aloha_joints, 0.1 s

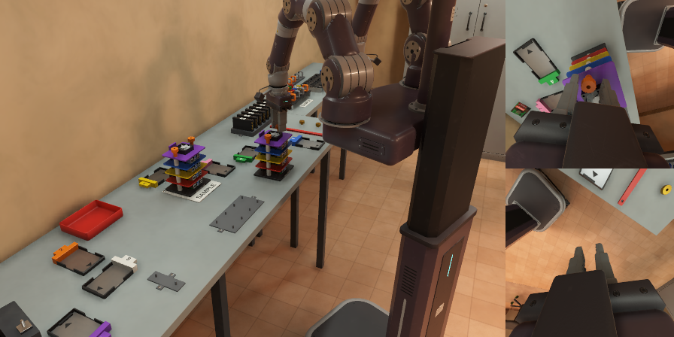R joints 18 20 34 102 0 24 -78, 391 -294 1067, 0 0 -100, 87 -50 0, 21. L joints -22 39 32 77 0 32 -82, 465 28 1016, -1 0 -100, -98 22 0, 37. Torso joints 887. Base. Camera -554 1022 1604, 67 -57 -47, -66 -75 -4
[-0.376, 0.687, 0.551, 1.349, 0.008, 0.557, -1.423, 0.39, 0.308, 0.349, 0.595, 1.780, 0.003, 0.416, -1.362, 0.22, 0.887, 0.000, 0.000, 0.000]

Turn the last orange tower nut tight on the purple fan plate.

[-0.379, 0.689, 0.548, 1.348, -0.005, 0.561, -0.868, 0.39, 0.308, 0.349, 0.595, 1.779, 0.004, 0.416, -1.362, 0.22, 0.887, 0.000, 0.000, 0.000]
